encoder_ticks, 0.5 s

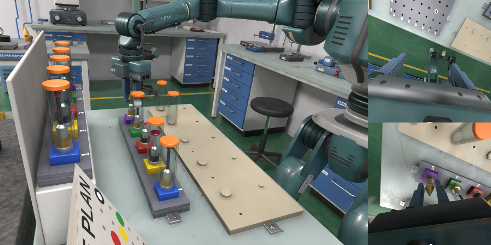R joints 89 51 -102 70 -86 78 -7, 543 -381 940, -1 0 -100, -43 90 1, 28. L joints -26 130 41 117 126 -82 47, 370 251 1159, 0 0 -100, 0 -100 0, 110. Torso joints 441. Base. Camera 794 304 1213, -49 -76 -42, -86 51 8
3063,2627,887,2845,1071,2941,1973,28,1758,3530,2515,3374,3479,1120,2581,110,441,0,0,2048

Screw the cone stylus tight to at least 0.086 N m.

3056,2632,901,2853,1060,2943,1323,28,1757,3530,2514,3377,3477,1123,2582,110,443,0,0,2048
